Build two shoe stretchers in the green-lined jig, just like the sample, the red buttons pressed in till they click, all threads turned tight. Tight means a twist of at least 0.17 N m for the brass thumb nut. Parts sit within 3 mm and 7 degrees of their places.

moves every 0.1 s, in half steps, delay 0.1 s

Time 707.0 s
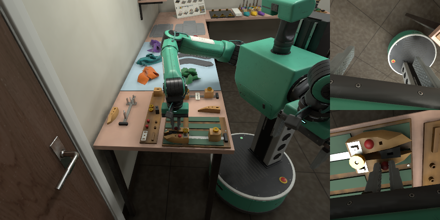C539 R502653407499600501400499509014e503587501 L582609336500600500463500593110e662590307

R501514503
R501518503501500498500
R501524503
R501528503
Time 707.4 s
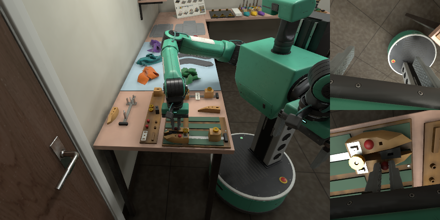C539 R502653407499600500400499510014e503588501 L582609336499600500463500593110e662590307

R501528503
hold
R501524503
R501514504e501500496
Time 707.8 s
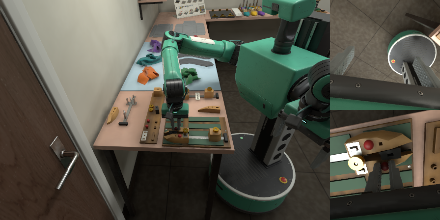C539 R502654407499600500400499510014e503588501 L582609336500600500463500593110e662590307

R501504504
R501498503
R501492503
R501490503
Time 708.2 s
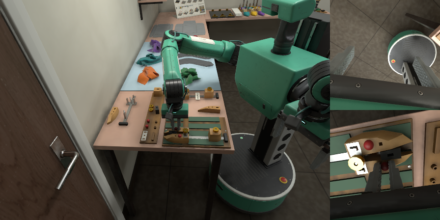C539 R502654407500600501400500509014e503587501 L582609336500600500463500593110e662590307

R501488503
hold
hold
hold
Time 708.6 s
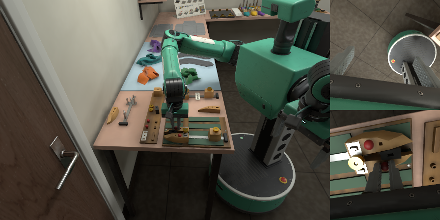C539 R502653407499600501400499509014e504587501 L582609336500600500463500593110e662590307

R501500503
R501506503498500499510
R501504503498500499506
hold
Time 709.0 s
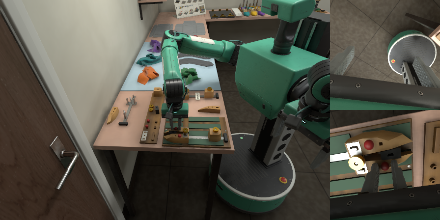C539 R502654408499600501400499509024e503587501 L582609336500600500463500593110e662590307

R501500503500500500500
R501500503
hold
hold
R501488503
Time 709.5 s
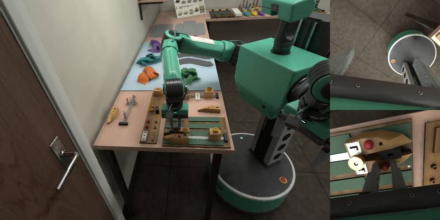C539 R502654408499600501400499509020e503587501 L582609336500600500463500593110e662590307

R501474504
R492456512
R480446523500500500540
R460456546500500500540
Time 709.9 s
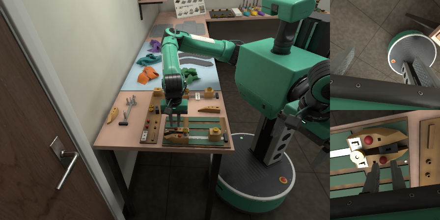C539 R500647409499600501400499509020e504585502 L582609336500600500463500593110e662590307

R441474569500500500540
R429490580500500500520
R426496582
R429500578e498508560
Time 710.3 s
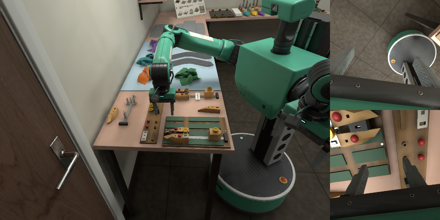C539 R487643423500600501400500509063e503584514 L581609336500600500463500593110e662590307

R429500578e500506554
R429498580
R429498580
R429500580
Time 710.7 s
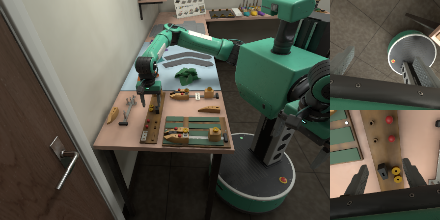C539 R471642440500600501400500509063e503586528 L582609336500600500463500593110e662590307

R429500580
R429500580
R429500580e503510530
R432502577e503508524
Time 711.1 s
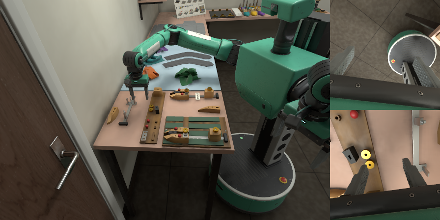C539 R456643458500600501400500509063e503590538 L582609336500600500463500593110e662590307

R435504574
R444514564
R454524553
R470528535
